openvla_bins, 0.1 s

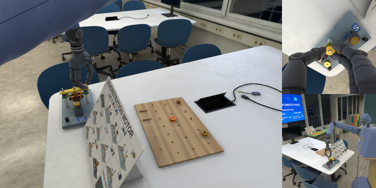R -294 -55 984, 1 82 57, -51 49 -70, 15, tips 0 -19 175, 15 17 178, -15 19 178. Base. Camera 650, -1 -83 -56

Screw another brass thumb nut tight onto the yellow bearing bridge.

129 128 127 129 157 149 0 128 128 128 128 128 128 128 128 128 128 128 128
